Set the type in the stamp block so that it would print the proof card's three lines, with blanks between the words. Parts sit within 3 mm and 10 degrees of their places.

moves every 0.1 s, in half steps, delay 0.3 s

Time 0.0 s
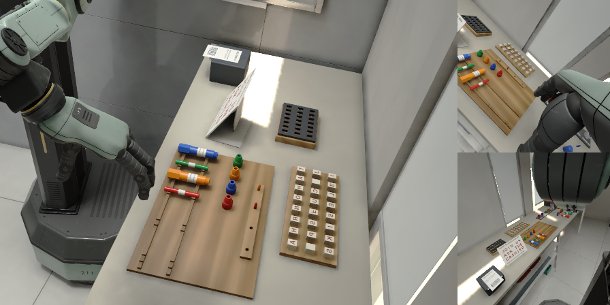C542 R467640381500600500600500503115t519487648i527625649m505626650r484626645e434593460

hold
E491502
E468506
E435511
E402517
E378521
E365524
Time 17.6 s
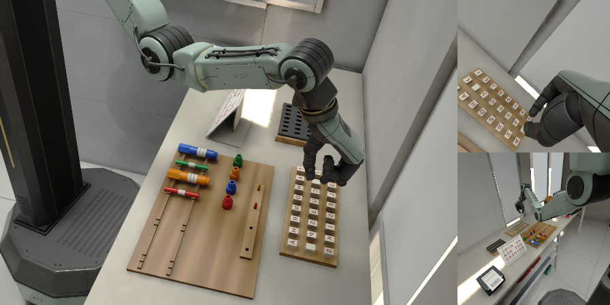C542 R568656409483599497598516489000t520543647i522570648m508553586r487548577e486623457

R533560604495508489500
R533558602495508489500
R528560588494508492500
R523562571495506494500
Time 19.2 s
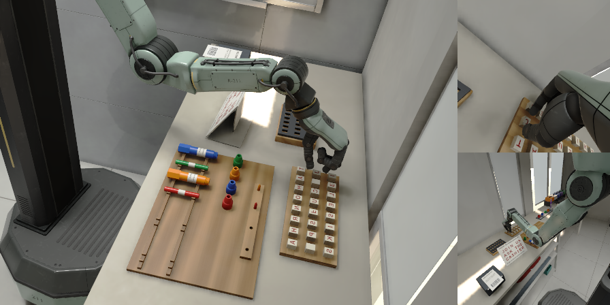C542 R582688450498599490597500477009t520536649i521576650m508553590r487548580e475648490

R500510500t500506500i500495500
Ri500494500
R500502500t500501499i500498499
Rt500506498i501494498m500500499r500500499
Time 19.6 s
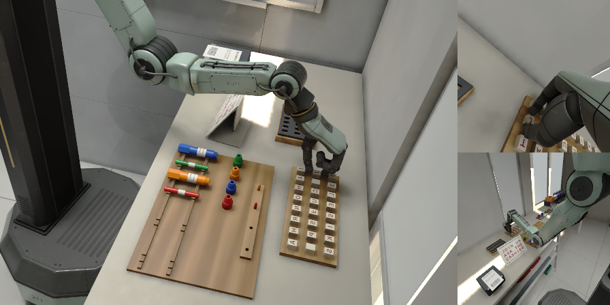C542 R582691450497599490597500477006t520538649i521575651m508553590r487548580e474648490

Rt501511496i502489496m500499496r500500496
Rt501514496i502487496
Rm500500496r500500496
R500498500m500500496r500500497
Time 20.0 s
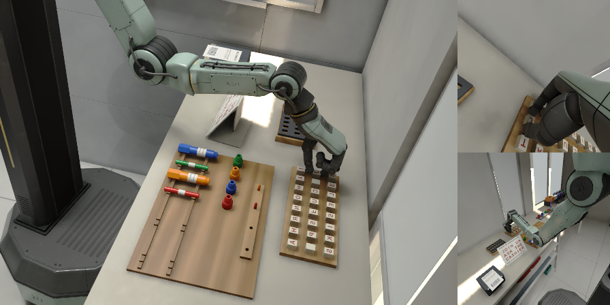C542 R582691450498599490597500477005t519539649i521574650m508553589r487548579e474648490

R500484500m500500496r500500497
R500468500m500500496r500501497
R500456504500498500500
R500452513500492500500m500500496r500501497
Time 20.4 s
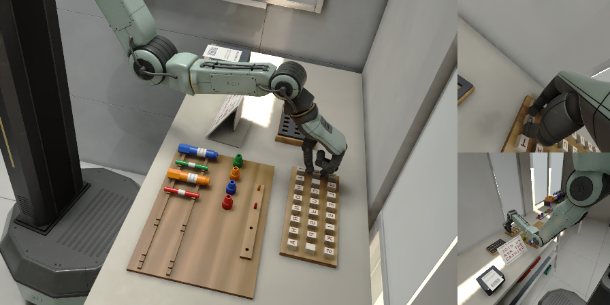C542 R582691450497599490597500477004t519540648i521573650m508552584r487548574e474648490

R501462544500474500500
R503476576500454500500t502513496m500500497r500501497
R501490595500442500500m500501498
R502498603503438501500
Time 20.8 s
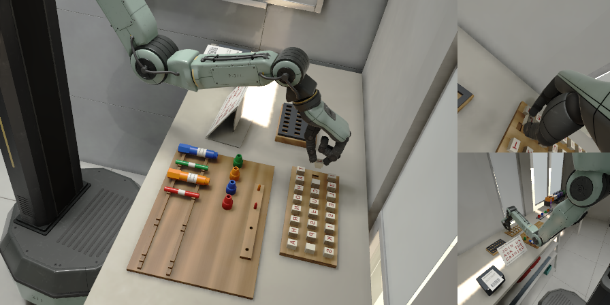C542 R582681455499599490599500486004t519540648i521573650m508552579r487550570e475647490

R501502606503436501500m500501498r500501499
R501500606503434501500
R502500607502434499500
R501500606502436499500
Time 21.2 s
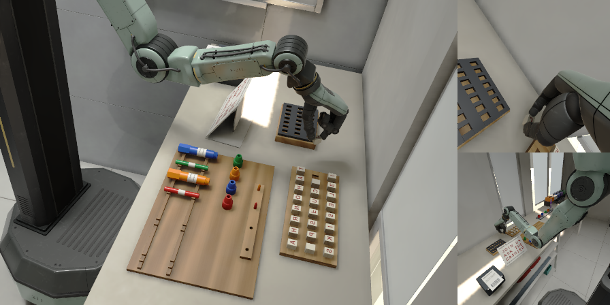C542 R583680477504599490595500531004t519540648i521573650m508553576r487551568e476648493

R501502606503436501500
R503500605503436501500
R503500605503436501500
R504500607503436501500
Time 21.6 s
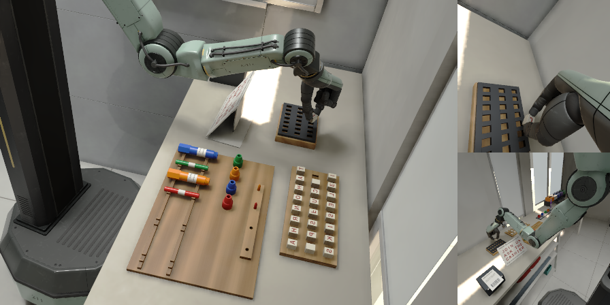C542 R583680500508599493569500572004t519540648i521573650m508554575r487551568e481645497

R504500607503436501500
R503502605503436501500
R500508599502440499500
R502514590502446499500
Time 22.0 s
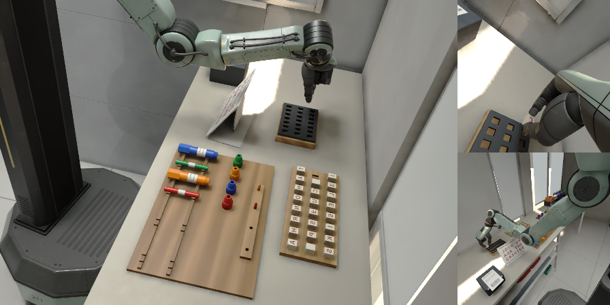C542 R584680521510599497533499595004t519540648i521573650m508554575r487551568e488640501

R501532559503464501500
R500548529503482501500
R499550507
R500538500
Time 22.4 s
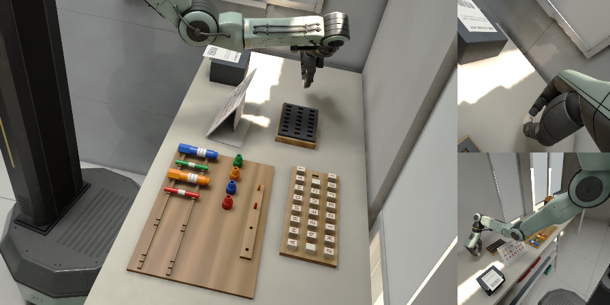C542 R585682542510599502490499599004t519540648i521573650m508554575r487551568e500629509

R499528498499500498500
R500518500
R500508500
hold
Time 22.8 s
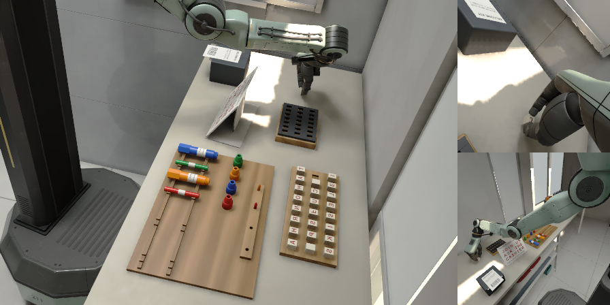C542 R584692543509599504485498599004t519540648i521573650m508554575r487551568e504625511

hold
Rt502510497i502490497
R500502500t501504499i501496499
Rt500499500i500501500
